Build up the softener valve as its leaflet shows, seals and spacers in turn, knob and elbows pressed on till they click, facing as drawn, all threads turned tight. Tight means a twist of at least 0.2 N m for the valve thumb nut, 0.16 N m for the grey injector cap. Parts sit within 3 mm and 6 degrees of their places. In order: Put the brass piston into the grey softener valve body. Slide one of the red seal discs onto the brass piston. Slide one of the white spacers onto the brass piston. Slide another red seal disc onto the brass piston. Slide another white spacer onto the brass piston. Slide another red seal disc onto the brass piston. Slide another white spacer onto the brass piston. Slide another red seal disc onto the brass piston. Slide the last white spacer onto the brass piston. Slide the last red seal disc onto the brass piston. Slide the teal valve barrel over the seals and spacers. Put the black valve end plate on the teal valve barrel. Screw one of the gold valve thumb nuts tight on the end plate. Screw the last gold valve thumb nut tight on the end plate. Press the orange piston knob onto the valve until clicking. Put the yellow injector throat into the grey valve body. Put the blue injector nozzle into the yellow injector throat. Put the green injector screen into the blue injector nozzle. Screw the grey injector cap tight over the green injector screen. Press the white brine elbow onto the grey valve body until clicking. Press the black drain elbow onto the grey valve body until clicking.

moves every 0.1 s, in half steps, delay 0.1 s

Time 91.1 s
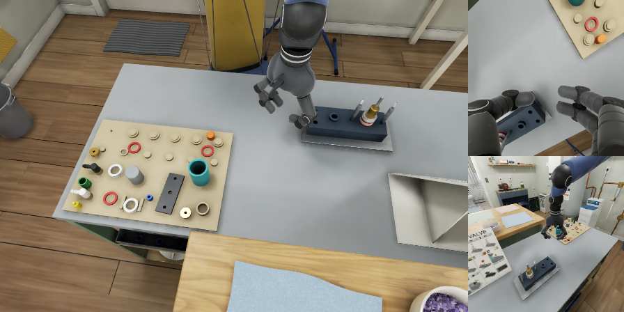C561 R525642360501600498425502566037t500469658i515529660m485529660e432511404

R412516489500462502500e430522508
R412512487500462502500e426532508
R412514489502464502500
R410514487500464500500e430534512
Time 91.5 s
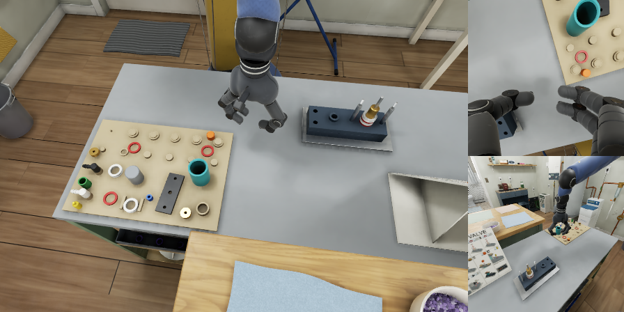C561 R505646356500600499409501542037t500469658i515529660m485529660e415516406

R414518487500464500500e428540514
R416524489500466502500
R428536492500472502500
R446544494500478500500
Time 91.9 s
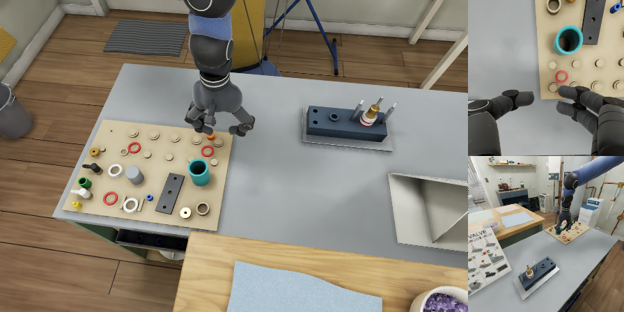C561 R486652353501600499401501517037t500469658i515529660m485529660e401522409

R466548495500486500500e478546499
R480546499500492502500e486556494
R492534502e494544494
R498518502
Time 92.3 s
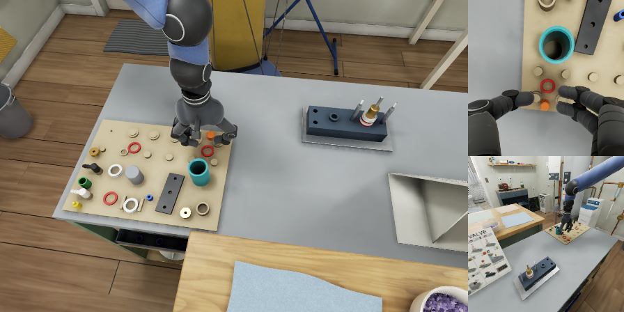C561 R479662352500600500400500507037t500469658i515529660m485529660e398531409

R502506502
R502500504
hold
hold
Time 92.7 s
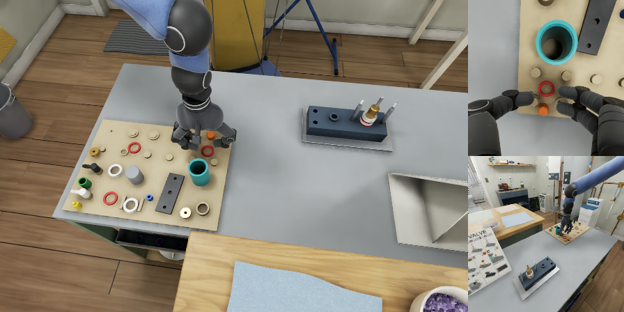C561 R479664352500600500400500507037t500469658i515529660m485529660e398531409

hold
R502510502500496500500
R504522504500492500500
R504532504498492500500
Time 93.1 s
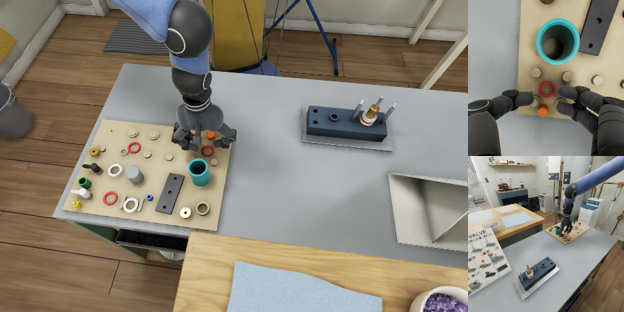C561 R479667352500600500400500504037t500469658i515529660m485529660e399533408

R502536502
R502530504500498500500
R502518504
R502506502
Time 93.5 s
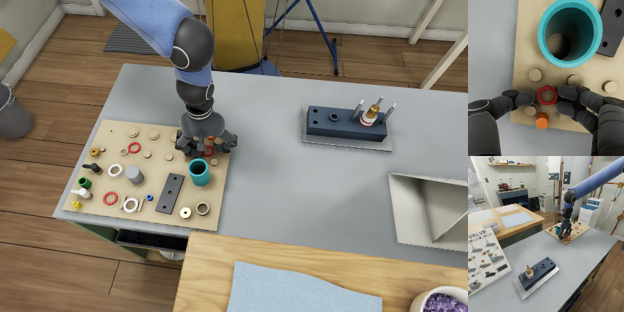C561 R479674352500600500400500502037t500469658i515529660m485529660e400537407

hold
hold
hold
Rt500507500i500496500m500496500
Ri500495500m500495500
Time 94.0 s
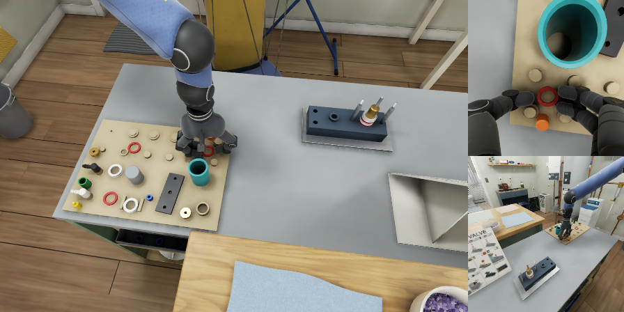C561 R479674352500600500400500502036t500470659i515528660m485528660e400537407

Ri500495500
Rt500503500i500495500m500495500
Rt500497500i500499500m500499500
Rt500499499i500499499m500499499
Rt500502498i500498498m500498498
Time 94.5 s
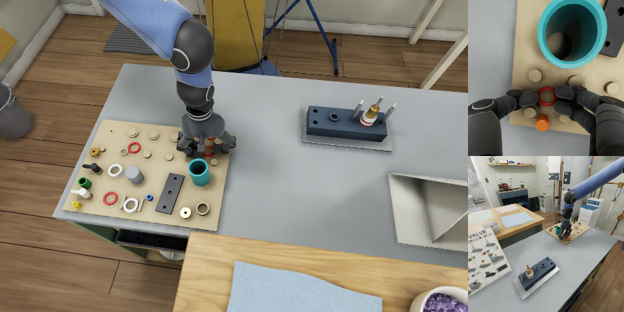C561 R479674352500600500400500502028t500474659i515524660m485524660e400537407

Rt500505498i500496498m500496498
hold
R500490502t500504499i500496499m500496499
R500482502t500503499i500497499m500497499
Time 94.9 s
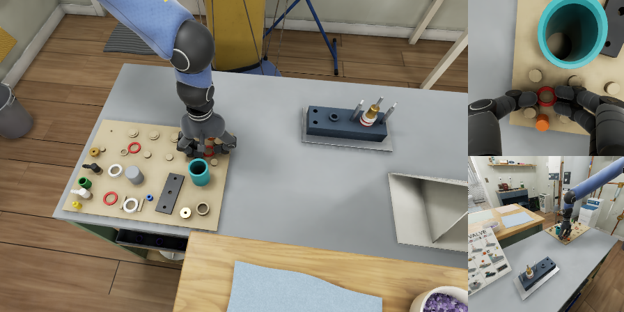C561 R479674352500600500400500502027t500474658i515523660m485524660e400537407

R502468504
R502452504
R502436502e494466508
R502424502
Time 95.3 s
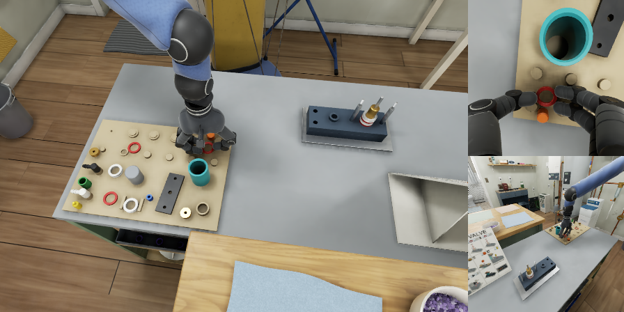C561 R479666352500600499400500502027t500474659i515523660m485524660e398531409

R512416504500504500500
R524418505500510500500
R544432509502518500500t500504498i500497499m500497499
R564448512502526502500i500496499m500496499
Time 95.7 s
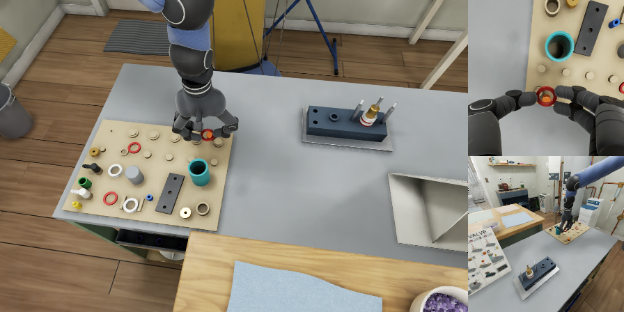C561 R483649353501600499400501507027t500474659i515523660m485524660e399523410

R580466513502532502500t500505498e557490478
R589478515500536500500e563496476
R591482515500536500500
R589482517500536500500
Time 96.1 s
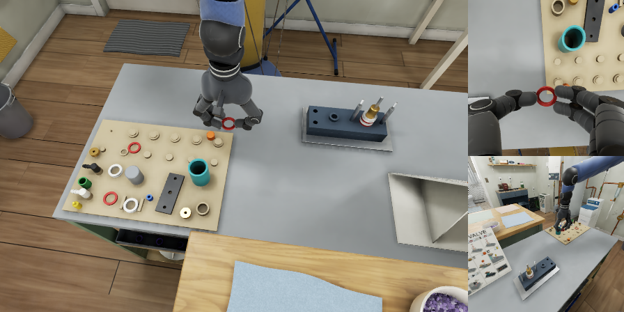C561 R500643356500600499405501532027t500474659i515523660m485524660e412522406

R589480517500538500500
R589480517500538500500e567500482
R589482515500536500500e578476487
R589482515500536498500e580476489
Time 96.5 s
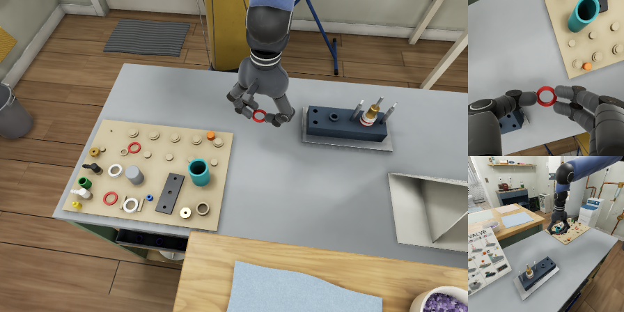C561 R519639359500600500418500557027t500474659i515523660m485524660e427519402

R591480515500536498500
R589480517500536500500
R589482517500536500500e580492493
R589482517500536498500e584478499
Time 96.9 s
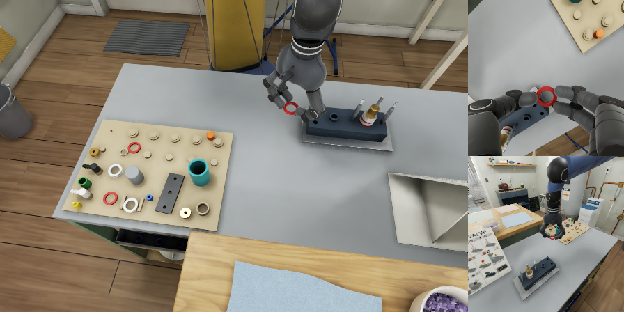C561 R539636362500600500437500578027t500474659i515523660m485524660e444517400

R591480515498538498500e580488499
R589482517498538500500
R589482517500536500500e582500501
R589482515500536498500e586484509
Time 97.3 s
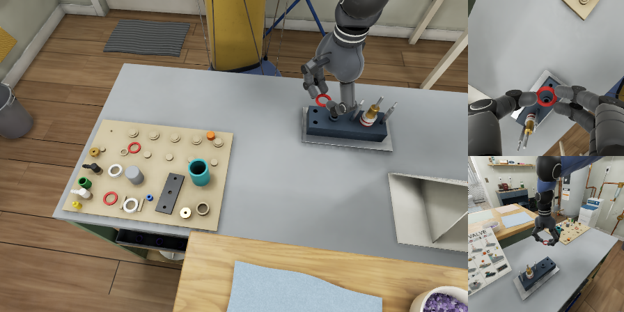C561 R558633366500600500462500593027t500474659i515523660m485524660e462514401

R591480515500536498500
R589482517500536500500e582504509
R587484517500536500500e591490517
R585488515498534500500e587496517
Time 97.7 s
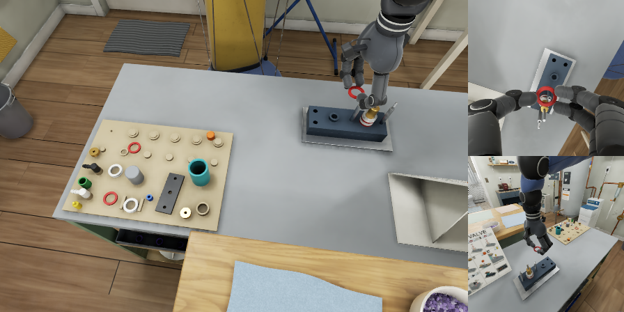C561 R578629369500600500489500599027t500474659i515523660m485524660e481511404

R572502514498530498500e570518510
R554522510498524498500
R532540507500514498500
R516548505500506500500t500504498
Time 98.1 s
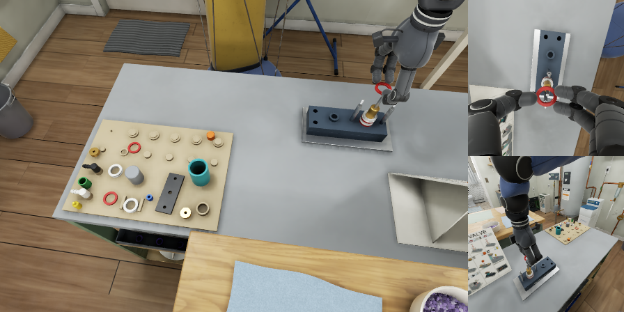C561 R592632371500600500510500599027t500474659i515523660m485524660e492516406

R506548504i500497499
R504542504m500497499
R502530502
R500518502
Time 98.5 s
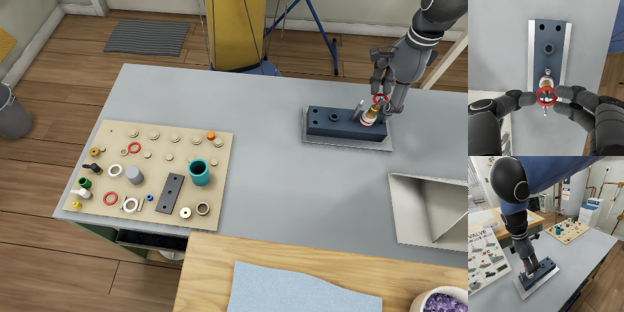C561 R593642371500600500512500599027t500474659i515523660m485524660e494522405

hold
R500500502
hold
hold
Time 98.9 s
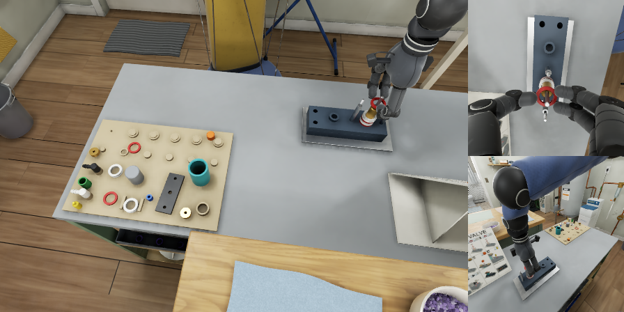C561 R593644371500600500512500599027t500474658i515523660m485524660e494523405

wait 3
R502506504498500502500
R502516506496500504500
R502520506
R502520504
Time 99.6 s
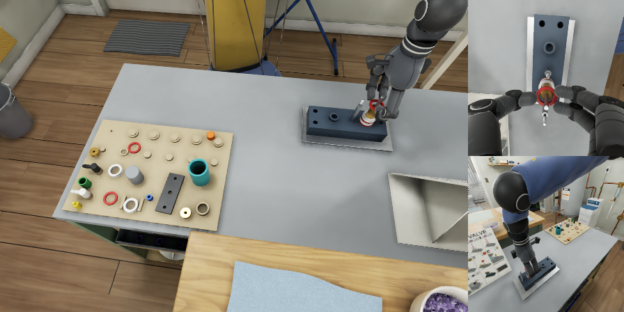C561 R593647372499600498512502599027t500474658i515523660m485524660e496525405

R500528502
R500534502
R500532504
R502522504
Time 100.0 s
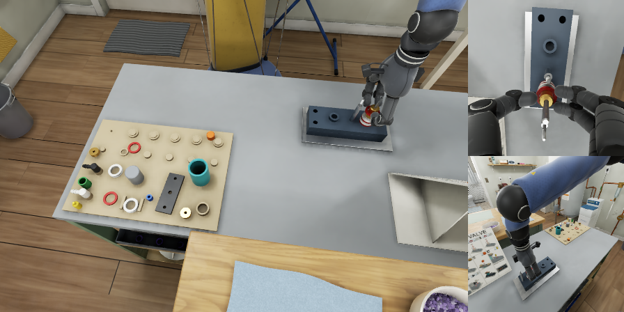C561 R593654371499600498512502599027t500474658i515523660m485524660e496529404

hold
R500500502
R500498502
hold
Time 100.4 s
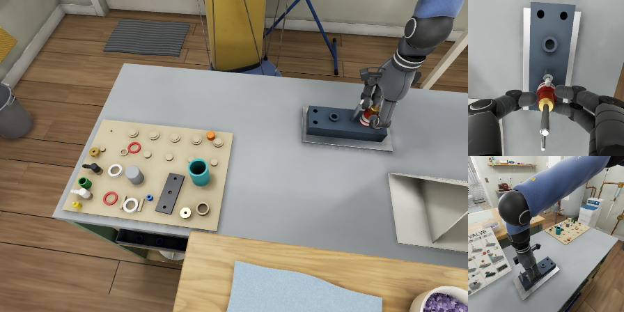C561 R593656371499600498512502599027t500474658i515523660m485524660e496530404

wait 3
R500498502
Re508500502
hold
hold
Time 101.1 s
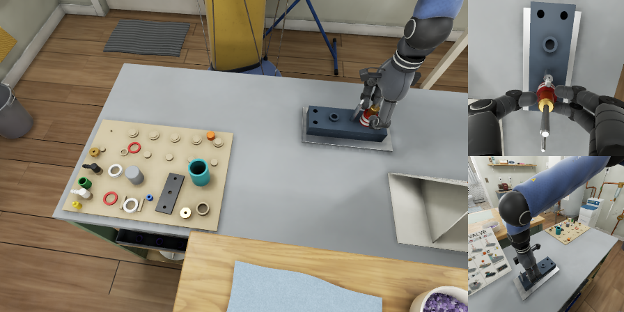C561 R593656371499600498511502599027t500474658i515523660m485524660e497530404

hold
Rt500502499i500498499m500498499
Rt500499500i500499500m500499500
Rt500498500i500502500m500502500
Rt500497500i500503500m500503500
R500488502t500496500i500505500m500505500
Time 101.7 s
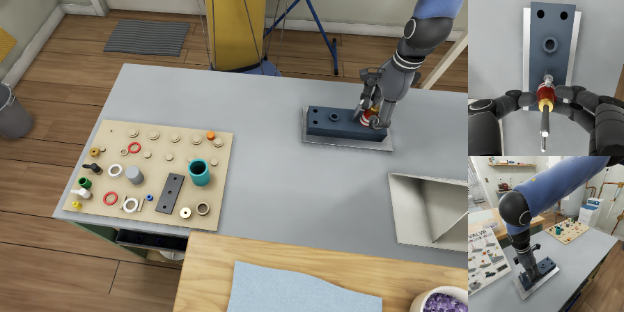C561 R593656371499600498512502599028t500473658i515524660m485524660e497530404

R502476502t500496500i500505500m500505500
R502458504
R500442504t500499500
R494424500500504502500
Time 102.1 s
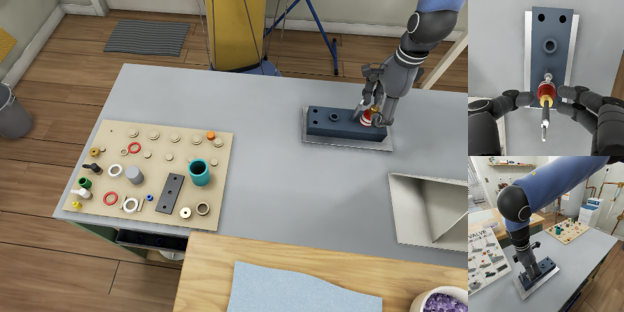C561 R593650371499600498512502599038t500469658i515529660m485529660e495525405

R488418498500508502500
R476428493500516500500
R462450487500522500500e466474499
R451472482500530500500e466470501
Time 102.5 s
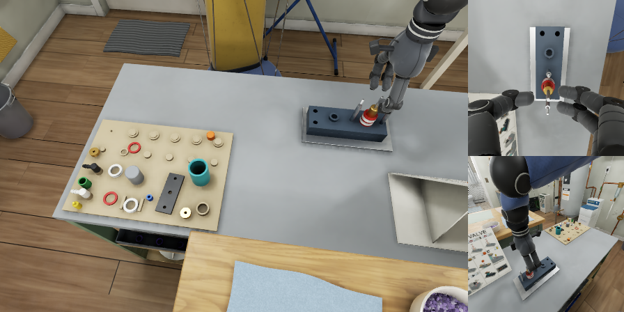C561 R588634370499600498520503598038t500469658i515529660m485530660e489516405

R445492482500534500500e462480497
R441502480500536500500e454500490
R439506480500538500500e448516486
R439508480500538500500e448520486
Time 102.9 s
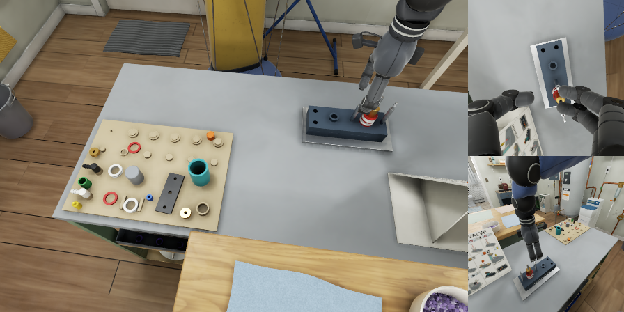C561 R576633365498600498545503589038t500469658i515529660m485530660e478514403

R439506480500536500500e448520488
R439506480500536500500e448518490
R441506482500536500500
R441506482500536500500
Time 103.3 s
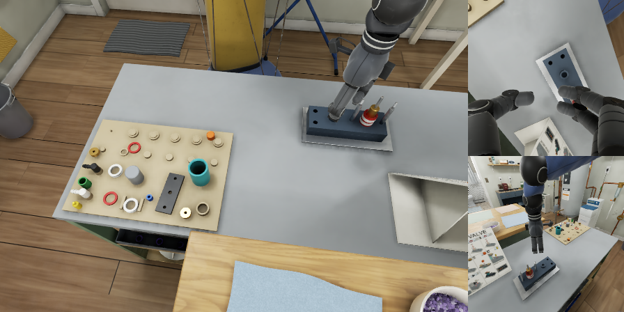C561 R562635360499600498568502573038t500469658i515529660m485530660e465517401

R439506480500536500500
R439508480500538500500
R441508480500538500500e458502499
R441506480500536500500e466488503
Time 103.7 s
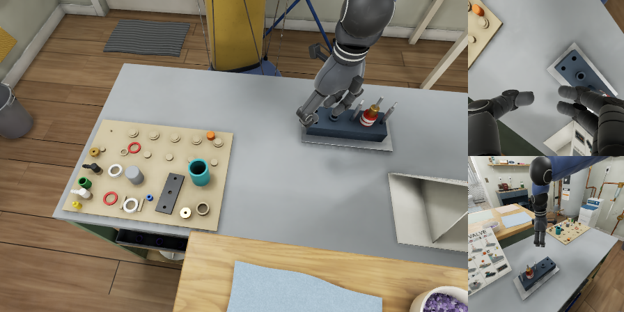C561 R549637355499600499586502550038t500469658i515529660m485530660e454519400

R441502480498536500500e460498501
R439506480498536500500e454512499
R439508480500536498500e452516500
R439508480500536498500e454520499
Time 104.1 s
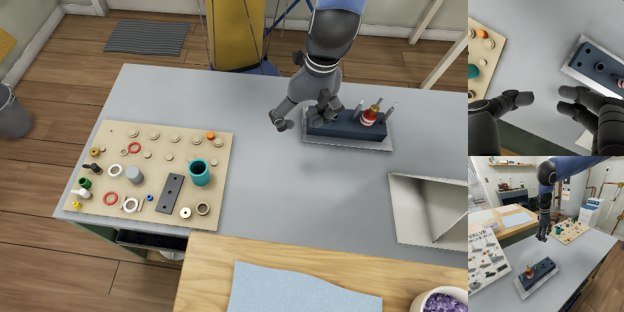C561 R536639349499600498597501525038t500469658i515529660m485530660e443519400

R439506480500536500500
R441504482500536500500
R441506482500536500500
R439506480500538500500
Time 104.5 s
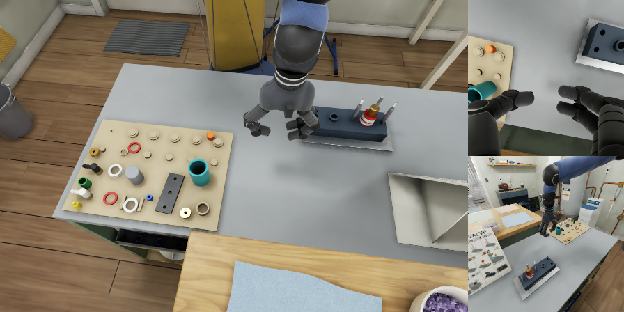C561 R522641344500600499600500497038t500469658i515529660m485530660e432523400

R441506480500538500500
R441504480498536500500e464516503
R439506480498536500500e464512505
R439506480500536500500
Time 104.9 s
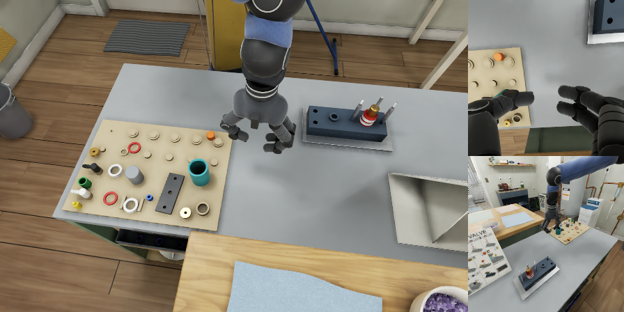C561 R509643339500600499595500469038t500469658i515529660m485530660e423526402

R439506480500536500500
R441506480500536500500
R441506480500536500500
R441506480500536500500
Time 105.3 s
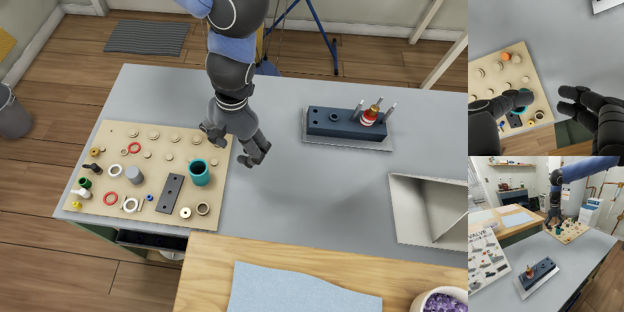C561 R495645334500600499583500444038t500469658i515529660m485530660e414530403

R441506482498536500500e476502507
R441506482498538500500e482486509
R439502480500538500500e482498507
R439504480500536500500e478516505
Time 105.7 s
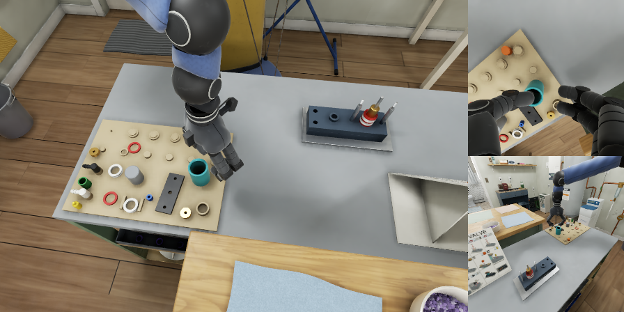C561 R482647329500600499563499423038t500469658i515529660m485530660e408529405

R439508480500536500500e476522505
R439506480498536500500e476524505
R441504480498536500500e480518505
R441504480500536500500
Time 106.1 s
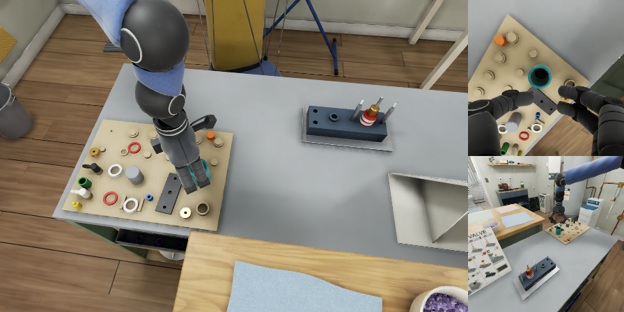C561 R468649324500600499539499408038t500469658i515529660m485530660e402532407

R439504480500538500500
R439506482500538500500
R441506482498536500500
R441506480498536500500
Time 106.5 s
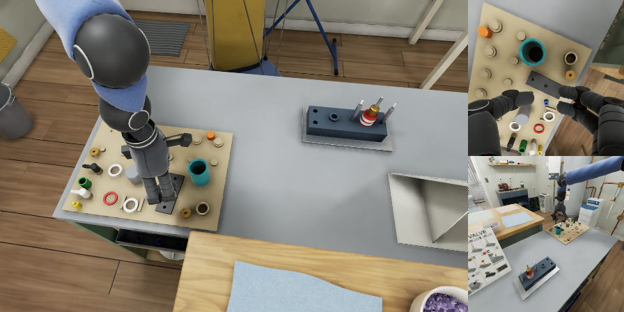C561 R455651319501600500512500401038t500469658i515529660m485530660e397536408

R441506480500536500500e496516500
R441504480500536502500
R441504480500536502500
R445514482500534500500
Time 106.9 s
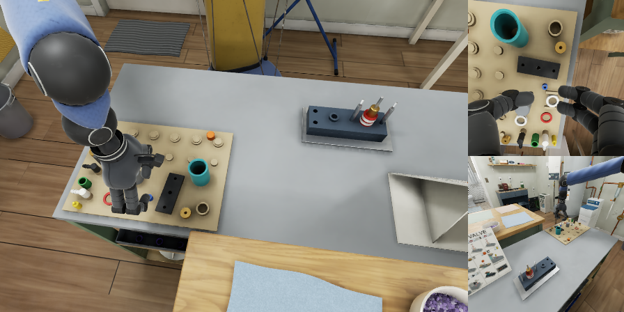C561 R442653313500600500484500401038t500469658i515529660m485530660e395539409

R452524486498530500500
R464532489498522500500
R478534495498514500500
R492520498
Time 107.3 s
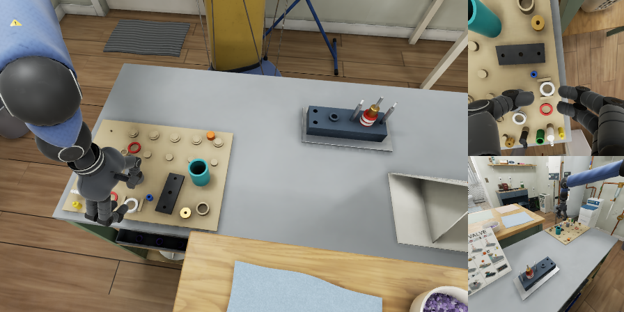C561 R432659310501600500464500407038t500469658i515529660m485530660e394545409

hold
hold
hold
hold
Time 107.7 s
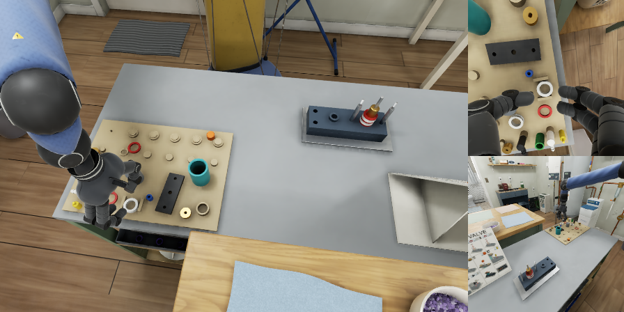C561 R431661309501600499463500407038t500469658i515529660m485530660e393545409

hold
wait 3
R500502504
R500508504
R500506504
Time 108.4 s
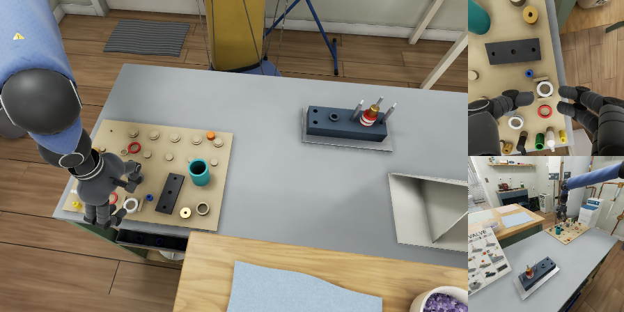C561 R431663310501600499463500407038t500469658i515529660m485530660e393546409

R502500502
hold
hold
hold
R498508504500502500500
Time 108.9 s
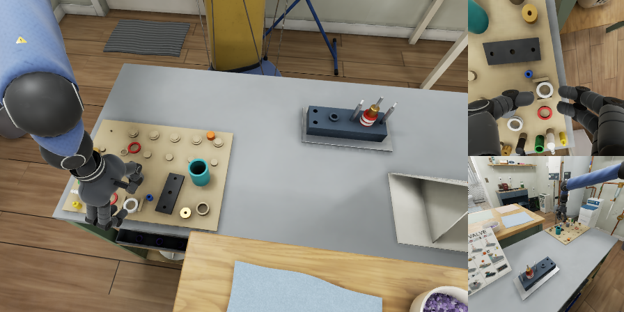C561 R431663309501600499463500407038t500469658i515529660m485530660e393546409

R498522504500504500500e514514492
R498532504500504502500e518520491
R500534504
R500530506500502500500
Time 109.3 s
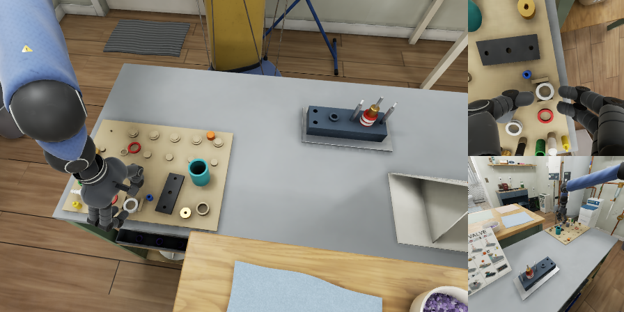C561 R431669310500600500461500408038t500469658i515529660m485530660e395550408

R500512500
R500506504
R502500504
hold
